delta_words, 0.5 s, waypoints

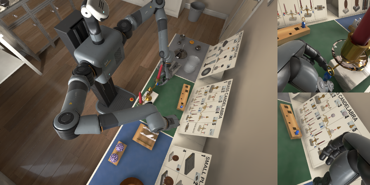R 170 773 189, 0 100 0, 96 0 29, 38, tips 17 20 123, 26 74 125, 6 74 125, -13 40 66. L 158 905 549, -65 69 -33, -62 -22 75, 11, tips 17 -27 124, 25 -66 125, 6 -43 70, -13 -40 62. Base. Camera 996, 0 89 45, 100 0 0

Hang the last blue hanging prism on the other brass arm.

R right 0t500500500i500500500m500500500r500500500 L right 8 up 9 away 4 open 3t499502500i500498500m500499504r500501504
